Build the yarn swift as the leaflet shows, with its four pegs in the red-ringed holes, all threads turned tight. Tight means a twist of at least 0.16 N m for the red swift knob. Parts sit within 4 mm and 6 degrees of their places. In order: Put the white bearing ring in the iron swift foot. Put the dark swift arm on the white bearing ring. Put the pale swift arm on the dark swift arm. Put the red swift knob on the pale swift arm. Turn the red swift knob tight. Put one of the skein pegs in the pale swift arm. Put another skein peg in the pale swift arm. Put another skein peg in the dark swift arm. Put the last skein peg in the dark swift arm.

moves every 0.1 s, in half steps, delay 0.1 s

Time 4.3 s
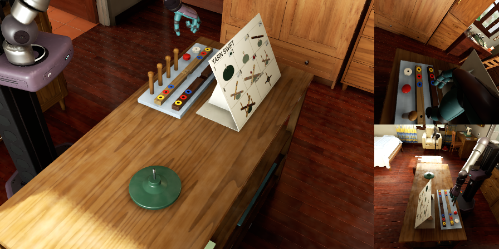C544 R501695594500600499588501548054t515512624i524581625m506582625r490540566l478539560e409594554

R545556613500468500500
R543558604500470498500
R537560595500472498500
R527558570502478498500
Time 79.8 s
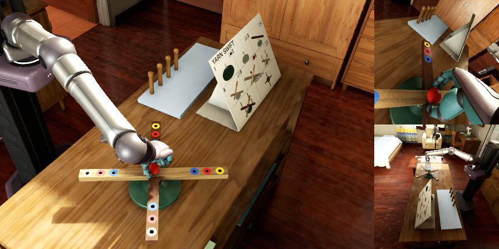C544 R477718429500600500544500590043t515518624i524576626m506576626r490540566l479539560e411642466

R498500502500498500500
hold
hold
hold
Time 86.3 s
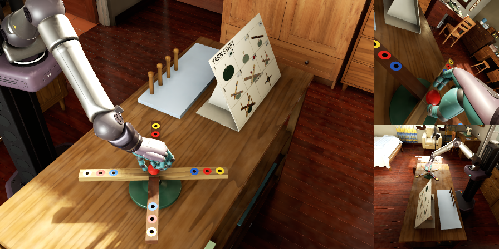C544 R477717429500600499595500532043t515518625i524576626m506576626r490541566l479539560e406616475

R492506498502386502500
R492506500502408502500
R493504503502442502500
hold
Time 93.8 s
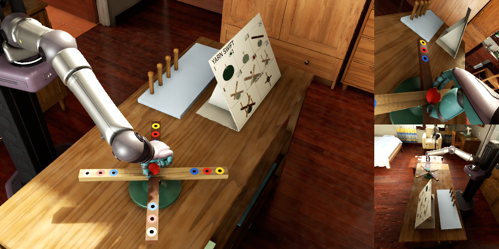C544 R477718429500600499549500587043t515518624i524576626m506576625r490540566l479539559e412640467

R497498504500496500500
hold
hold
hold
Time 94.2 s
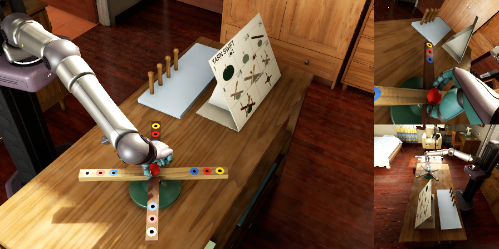C544 R477719429500600500541500591043t515518624i524576626m506576625r490540566l479539559e413644467

Rt500505500i500494500m500495500
hold
Rt500505500i500494500m500495500
R498498502500504500500t500504500i500495500m500495500
R498498502500524500500t500504500i500499500m500495500e497464507
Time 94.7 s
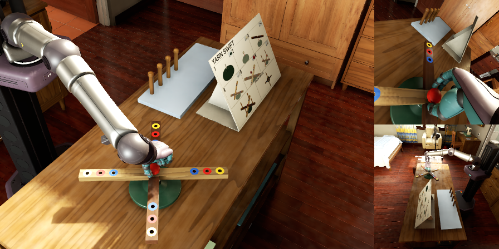C544 R477719429500600500542500591034t515522624i524570626m506571625r490540566l479539559e413644467

R496498501500548500500t500506499i500496499m500498499
R495498503500574500500t502520495i499489497m500492497r500501498l500500498
R495496503500594500500t504532489i498482495m499486494r500500497
R497496504500604500500t505531489i497483495m499485494r500500497l501500497
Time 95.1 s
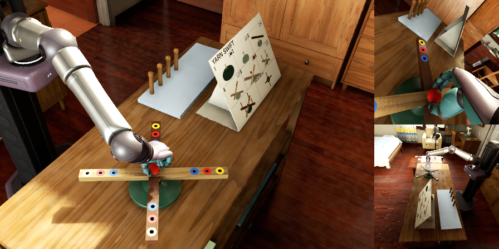C544 R477719429500600500561500579030t514524624i524569626m506569625r490540566l479539559e412635468

R497494504500608500500i497482495m500484494r500500497e481400547
R497494504500608500500t506528490i497484495m500486495r500500497l501501498
R497494504498608500500t505526492i498485496m500487496r500500497l500500498
R497494504498610500500t505522493i498487496m500489496r500500497l500500498
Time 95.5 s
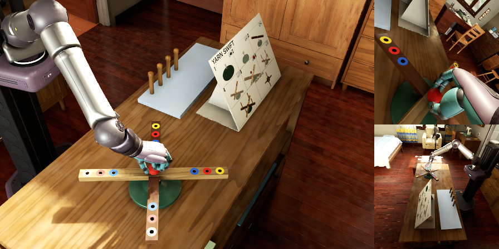C544 R477719429499600500596500529028t513525624i524568626m506568625r490540562l479539556e408617475

R499494504498610500500t505519495i498488497m500490497l500500498e522448578
R499494504500610500500t505515496i498490497m500492497r500501497l500501498
R499496506500608500500t504513497i498491498m500493498l500501498
R499496506500602500500t504512497
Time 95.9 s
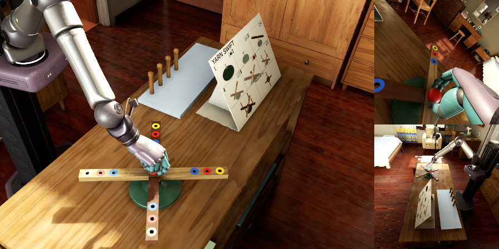C544 R477719429500600501594501465029t514525624i524569626m506569625r491540559l479540553e410607487

R499498506498596500500t503513497i499489497m500492497r499501499l500501499
R499498504498592502500t503515496i498487497m500490497
R501496504498590502500t502517496r499501499l500501499
R501496504498592502500t502519495i498485496m499489496r500501499
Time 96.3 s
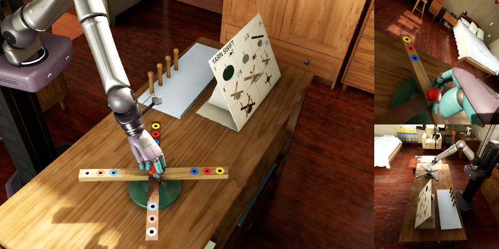C544 R476719429500600501558501419029t516525624i524569626m506569625r490541557l478541551e426612511

R503494505498596502500e582676632
R503496505498600502500i498486496r500501499
R504496503500604502500t501518495m500491497
R502496502500606502500
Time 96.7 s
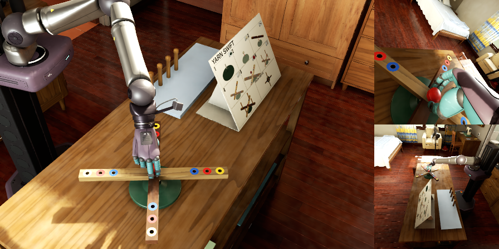C544 R477719429501600501506501400028t516525624i525569626m506568625r490542556l478542551e442638535

R502498502500608502500e514596450
R502498502500610502500
R500498502500610502500t503517496i498488497
R500500500502606502500
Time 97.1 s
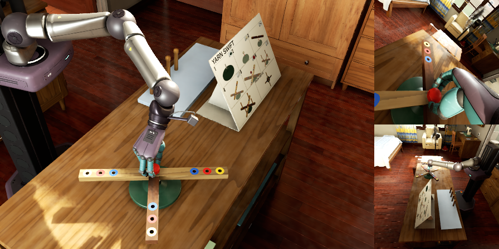C544 R477719429501600500453501412028t514525624i524569626m506569625r490543556l478542551e445656530

R500500500502594500500
R500500502502578500500t504517496m500491497
R500500502502548500500
hold
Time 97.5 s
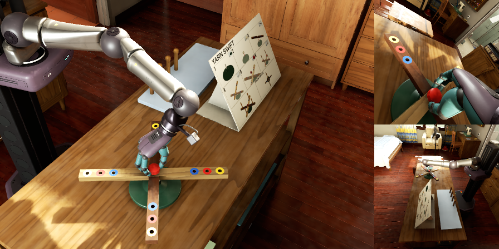C544 R477719429500600499409500459029t514525624i524568626m506569625r490543556l478542551e442660509

R500498502502506500500
hold
hold
Rt503511497i499492498m500494498
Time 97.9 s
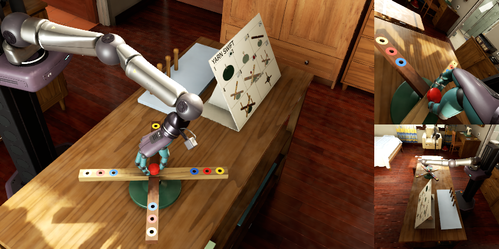C544 R477719429500600499405500469029t515525624i524568626m506569625r490543556l478542551e440661502

Rt501503500i500498500m500498500
Rt500499500i500501500m500501500
R500500502502494500500t500497500i500504500m500503500
R500500502502472498500t500495500i500506500m500505500r500500501e514500552
R500498502500442498500t501494500i499507500m500507500r500497503l500499501
R499494504500410500500i499504500m500505500r500498506l501498505
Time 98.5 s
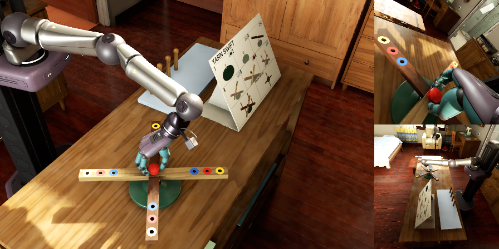C544 R477719429500600500406500465036t514521624i525573626m506572626r490543556l478542551e441661504

R497490504498388500500t500498500m500502500r500499504l500498504
R495492503498376502500i500499500r500500506l501498504e509460640
R493492503498372502500l500499505e499440612
R493496503498376502500r500500504e490422571
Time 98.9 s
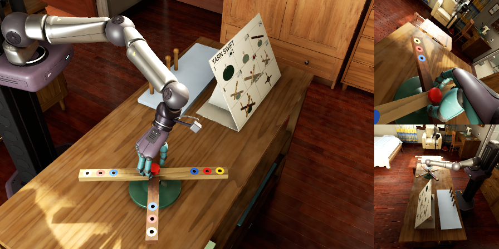C544 R478718429501600501441501419044t515517625i524577626m506577626r490540562l478539555e445656528

R494496501498384502500
R494498501498392500500
R496498501498400500500
R496498501498406500500
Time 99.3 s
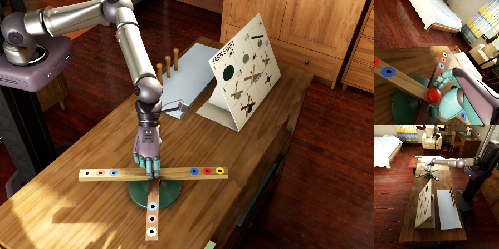C544 R477718429500600501507501400044t515517625i524576626m506576626r490540566l478539559e442639535

R496498499498410500500
R498496500498412500500e393376339
R498494500498410498500e385408335
R500492500500400498500
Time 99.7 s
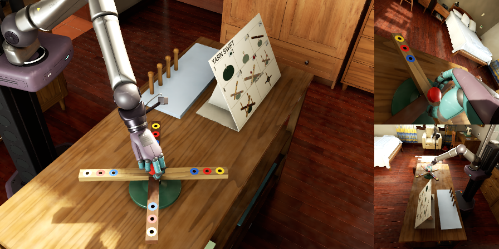C544 R476718429499600501558501418044t515517625i524576626m506576626r490540566l478539559e428613514

R500492498500386498500
R500494498500374498500
R498498498501370496500
R496502499502368498500
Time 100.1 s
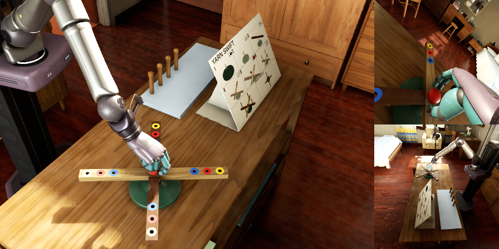C544 R477717429499600499595501469044t515517625i524576626m506576626r490540566l478539559e412607489

R494504499502370498500e499590420
R494506499502370500500
R494508501502370500500
R492506500502382502500
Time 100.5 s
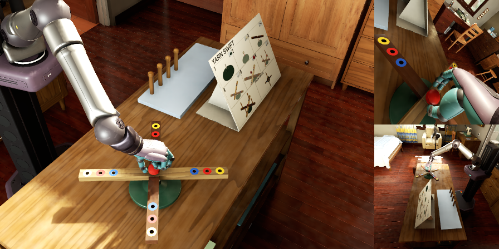C544 R477718429500600499594500535044t515517625i524576626m506576626r490540566l478539559e410620475

R492506500502398502500
R492504500502432502500
hold
hold
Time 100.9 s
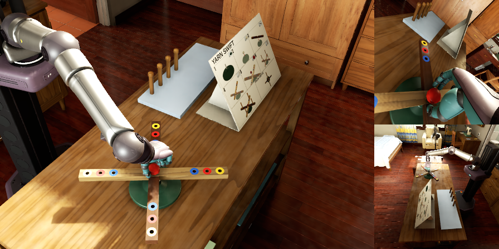C544 R477719429500600500547500588044t515517625i524576626m506576626r490540566l478539559e414641468

R497498504500498500500
hold
hold
Rt500504500i500494500m500496500
Rt500506500i500493500m500494500
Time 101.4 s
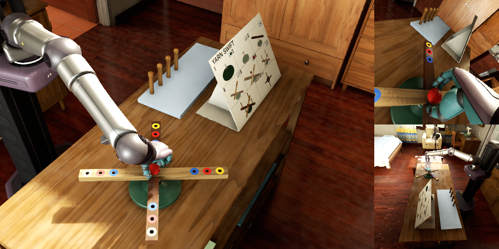C544 R477719429500600500543500590043t515517625i524576626m506576626r490540566l478539559e414644467

Ri500493500
R500498502500504500500t500505500i500495500m500494500
R500498502500524500500t500505500i500498500m500495500
R498498502500548500500t501506499i499494499m500497499
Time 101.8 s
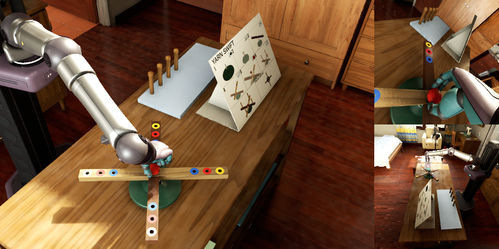C544 R477719429500600500544500590032t515523625i524569626m506570626r490540566l478539559e414644468

R498498502500574500500t502520494i498488496m500492496r500500498l501501498e483402525
R497496504500592500500t503529490i498483494m500487494r500500497
R499496504500602500500t503524493i498485496m500489496l501501497
R497494504500608500500t503523493i498487496r500500497
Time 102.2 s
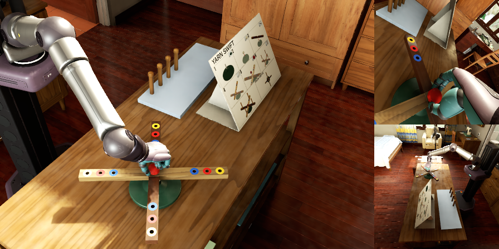C544 R477719429500600500578500563028t514525624i524567625m506568625r490540563l479540558e411630471

R498494502498608500500t504522494m500490497r500500497l500500498
R498494502498608500500t504520494i498489497m500491497l500500498
R498494502498608500500t505518495m500492497r500500497l500500498e509438569
R497492504498608500500t505517495i498490497l500501498
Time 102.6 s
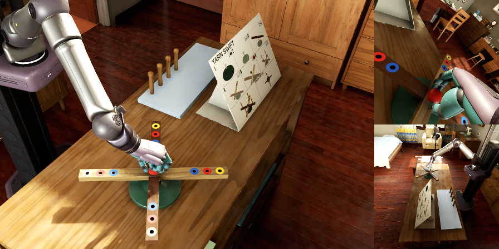C544 R477719429500600501600500504028t513525624i524567626m506569625r490540560l479540555e409614479

R499494504500608500500t504516496m499493497r500501497l500501498
R499494504500606502500t504515496l500501498
R499496504500602502500t504515496m500491497l500501498
R499496504498596502500t504517495i498487496r500501499
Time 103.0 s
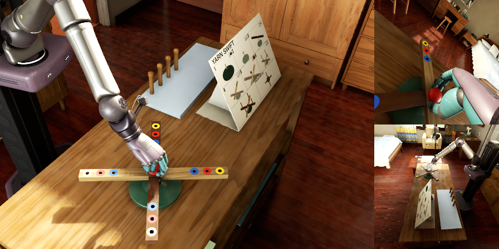C544 R477719429500600502582501443029t514525624i524569626m506570625r490541557l478541552e414607493

R499496504498592500500t504520494i498485496m500489496e624592679
R500496502498590502500t503521494i498484496m499488496r499501499
R502494502498590502500t503522493i497483495m499487495r499501499
R502494502497594504500m500488496
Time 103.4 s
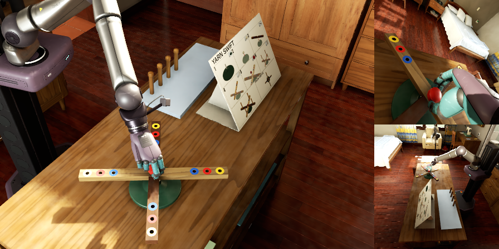C544 R477719429501600502540501408028t516526624i525569626m506569625r490542556l478542551e433618520

R501494504497600504500
R501494504497604504500t502521494i498484496
R502496502498606502500t501514497i498488497m500493498e520620492
R502496502500608502500t502515496i498487497m499492497
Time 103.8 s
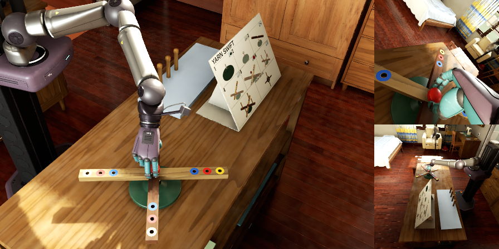C544 R477719429500600501490501400028t516525624i525568626m506569625r490543556l478542551e443645536

R500498502500608502500t502517496m499491497
R500498502500610500500t503517495
R500498502500606500500t503516496
R500500502502596500500
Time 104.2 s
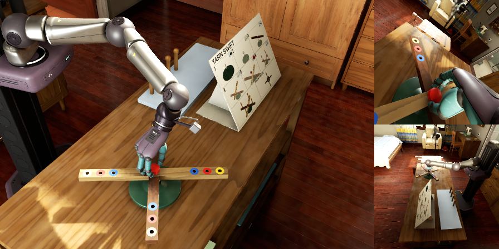C544 R477719429500600499427500432028t515525624i525568626m506569625r490543556l478542551e445658526

R498500502502578500500t503514496i498488496m500492497
R498498502502548500500
hold
Rt502512497i498490498m500494498
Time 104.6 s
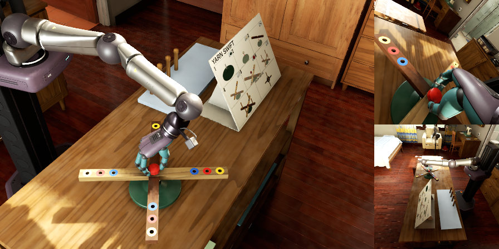C544 R477719429500600499406499466029t515525624i525568626m506569625r490543556l478542551e441661504

R499498504t503516496i498488497m500492498
Rt503521494i497486496m500490497
Rt502516496i498489497m500493497
Rt500504499i499497499m500498499
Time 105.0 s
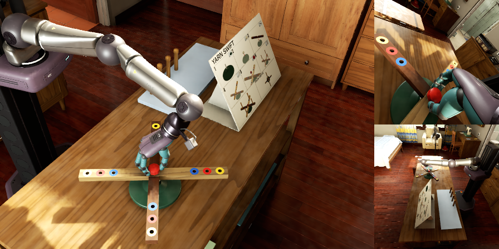C544 R477719429499600500405499469028t516525624i524568626m506569625r490543556l478542551e440661503

Rt500498500i500501500m500502500
Rt500496500i500503500m500503500
R500498502500494498500t500494500i500506500m500505500r500500501
R500498502500470498500t500494500i499507499m500506500r500498503l500500503e518500554
R498496502500442500500t500497500m500503500r500498506l500499504
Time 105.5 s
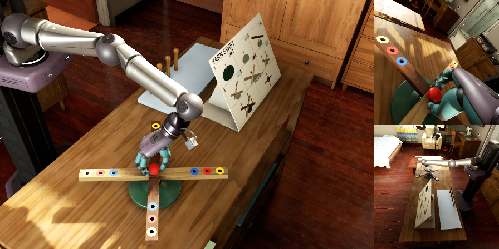C544 R477719429500600500405500469034t516522624i525572626m506572625r490543556l478542551e440661503

R498494502500410500500i499501500r500499504
R496490501500390500500l501497504e521478643
R496490501498378500500r500500502l501498503
R494490501498376500500l501499503
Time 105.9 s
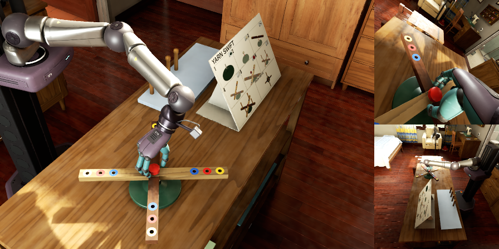C544 R478719429501600501428501431043t516518624i524577625m506576625r490541561l478540556e444658522

R494494501496378499500r500500502
R494496501496384499500r500500502l500500502
R494498501496394499500r500500502e470370484
R494498499498402500500r500500502
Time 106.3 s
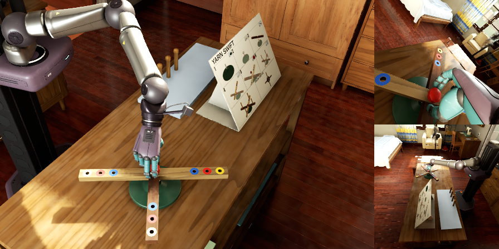C544 R477718430500600501492501400043t516518624i523576626m506576625r490541564l478539559e443645536

R494500499498408500500
R496498499498410500500l501500500
R498498500498410500500
R498494500498410500500e389410338
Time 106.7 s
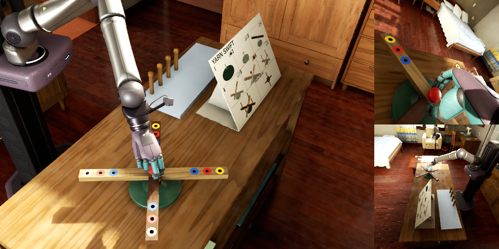C544 R477719430500600501546501411043t516518624i523576626m506576625r490541566l478539560e434619521

R498494498498402498500
R500494498500392498500e412484365
R500498498500382498500
R500502498500378498500
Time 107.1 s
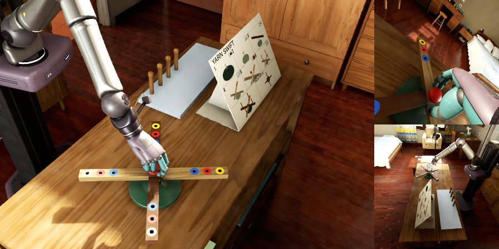C544 R476719430499600500582501443043t516518624i523576626m506576625r490541566l479539560e415607495

R496504499500388498500
R494504499502404498500
R492504500502436500500e502546460
R494504501502466500500e506530481
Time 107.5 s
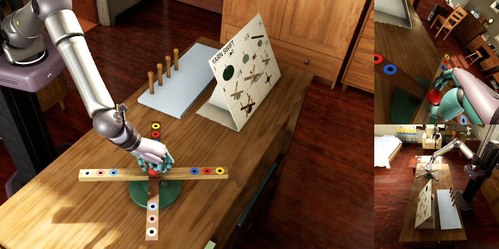C544 R477718429500600499599500514043t516518624i523576626m506576625r490541566l479539560e410614480

hold
hold
hold
hold
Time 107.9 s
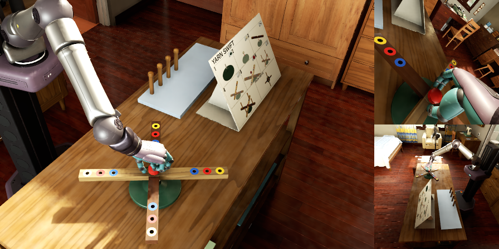C544 R477719429500600500596500529043t516518624i523576626m506576625r490541566l479539560e411617478

hold
Rt499510500i500489500m500489500
R500498502t499511500i500487500m500488500
Rt500510501i500494500m500490500
Rt501504499i500496499m500497498
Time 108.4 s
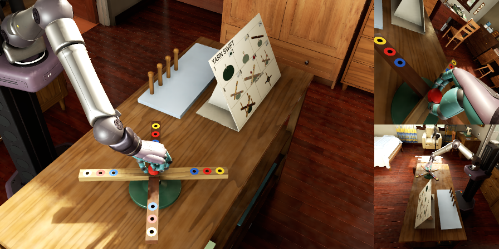C544 R477719429500600500596500528030t515523625i524568626m506569626r490541566l479539560e411618478

Rt502520494i499490497m500491496r500500498l500501498
R498500502500504500500t504533487i498482494m499484492r500500497l501500497
R498498502500520498500t504537484i497480493m499481492l501500497
R498496500500538498500t504538484i497479493m499479492r500500497l501500497
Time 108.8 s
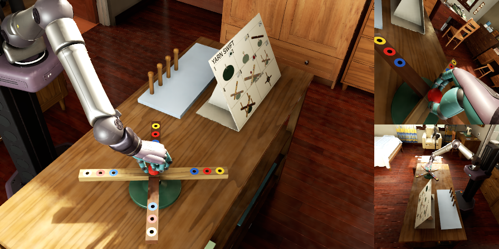C544 R477719429500600500596500527027t515525624i524567626m506569625r490541563l479539557e411617478

R500494500500560498500r500500497
R500494500500574500500l500500498
R500492502500584500500t504536485m500480492r500501497l500500498
R498492502498586500500t504534486i497482494m500482492l500501498e524464566
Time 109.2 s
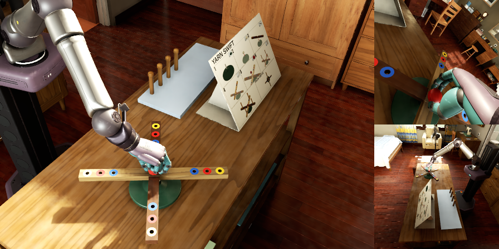C544 R477719429500600501600500493027t515525624i525567626m505568626r490540560l479539555e410612482

R498492502498588500500t503531488i497483495m500483493r500501497l500501498
R498494502500588502500t503529489i497484495m500484493l500501498
R498494502500588502500t503528490i497485495m500485494r500501498
R498496502500586502500t503526491l500501499
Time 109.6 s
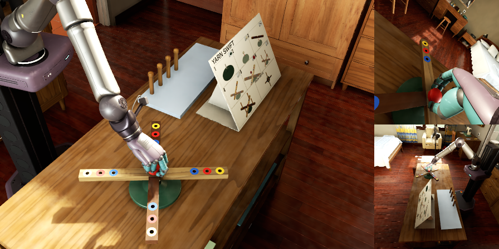C544 R477719429500600501586500449027t515526624i525567626m506569626r490541558l478540552e415607494

R498496502498586500500l500501499
R498496502498588500500r499501499
R498496502498588502500
R500494502498588502500t503528490i497483495m499484494e582668634
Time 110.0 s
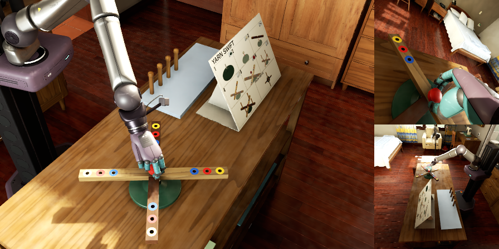C544 R477719429501600501544500410028t515526624i525567626m506569626r490543556l478541551e432617518

R498496502497588504500t504529490m499483493
R498496502500586502500
R496496501500578502500t508529490
R494498501500566502500t510528490i497485495
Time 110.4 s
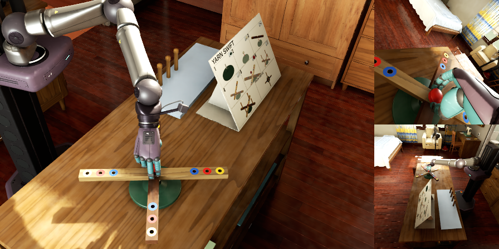C544 R478719429501600500495500400027t509526624i524566626m506570626r489543556l478542551e443643536

R494498501500552502500
R492498500502538502500t514528491m499481493
R491498502502524502500
Rt516527491
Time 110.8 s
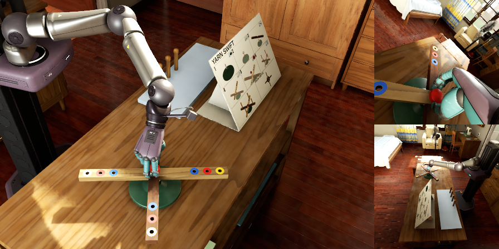C544 R478719429501600499470499405026t508527623i525565625m506571626r489543556l478542551e444653536

hold
Rt517526491
hold
Rt512520494i497490497m499485494
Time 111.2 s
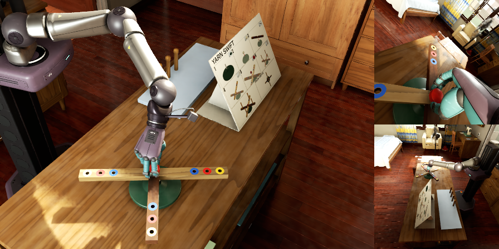C544 R478719429501600499466499406026t513527624i525565625m507571626r489543556l478542551e445654535

Rt497506498i499497499m500495498
Rt488494501i501502500m500501500
Rt488492501i500504500m500503500
Rt490492500i500505500m500504500
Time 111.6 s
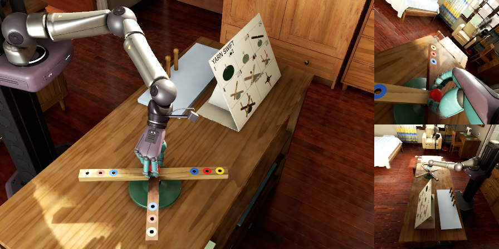C544 R478719429501600499465499406029t517526624i526567626m507573627r489543556l478542551e445654535

Rt497489499i500511499m500509499r500498504l501499504
R496502499t502492500i499510499m500504499r500499504l500499503
Rt504496500i498507499m499500499r500498507l501498506
Rt503500501i498501501l500500503
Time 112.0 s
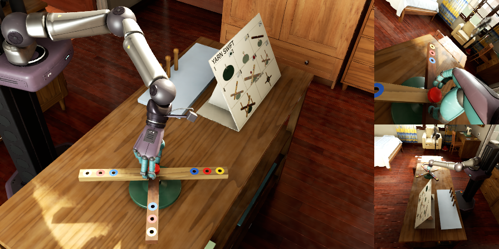C544 R477719429500600499464499407048t512516624i525579625m507580626r490541560l478540554e445654535

Ri499498501r500499505l500500503
R498496500r500500502l500500502
R498476500t501500500r500500502e500496498
R497450504500498500500e497478507
